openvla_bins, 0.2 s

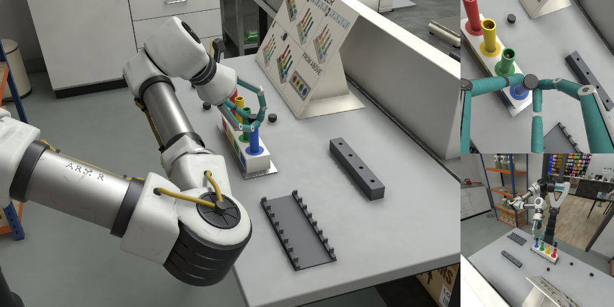R 56 -71 1078, 51 38 77, 69 35 -63, 11, tips 0 -28 199, 4 2 200, -3 2 200. Base. Camera 679, -6 -83 -56

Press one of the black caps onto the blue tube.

128 126 127 128 128 128 43 128 128 128 128 128 128 128 128 128 128 128 128
